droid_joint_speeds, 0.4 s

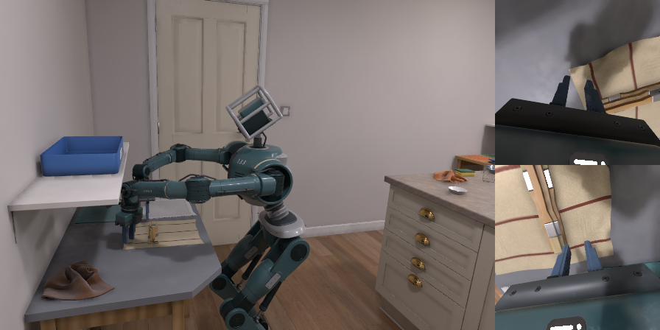R joints 91 29 -96 82 96 -78 -35, 528 -104 813, 1 15 -99, 100 -4 0, 27. L joints 93 15 -103 63 97 -76 10, 590 83 803, 8 -5 -100, -60 -80 -1, 29. Torso joints 269. Base. Camera 565 1397 1426, -32 -92 -24, -95 32 4

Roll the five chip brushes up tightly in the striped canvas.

[0.00, -0.05, -0.01, -0.21, -0.01, -0.07, -0.15, 0.76, -0.05, -0.05, 0.07, -0.14, 0.03, -0.10, -0.65, 0.74, 0.000, 0.000, 0.000, 0.000]
